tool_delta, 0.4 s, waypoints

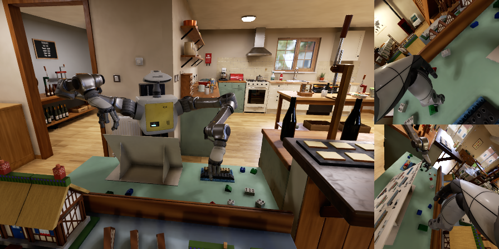R -381 295 890, 0 100 0, 92 0 -39, 53, tips 13 16 134, 26 85 135, 7 85 135, -11 43 71. L 135 548 866, 0 100 2, 33 -2 94, 33, tips 13 -17 133, 16 -84 135, 7 -47 80, -11 -43 71. Base. Camera 637, 0 30 95, 100 0 0

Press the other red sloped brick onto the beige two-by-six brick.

R500500500t500500500i500500500m500500500r500500500 L482425506502500426501t500500500i500500500m500500500r500500500 B500500500
